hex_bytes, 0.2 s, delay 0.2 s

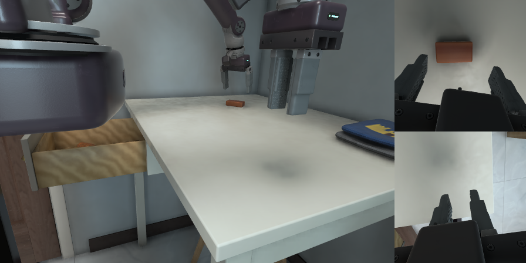R 132 62 328, 0 100 0, 39 0 -92, 30. L 162 115 916, 18 96 23, 79 1 -62, 94. Base. Camera 975, 1 32 95, 100 -3 0

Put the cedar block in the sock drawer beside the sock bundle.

800800800800800800AF47FC7B69278637F76C3000800800800
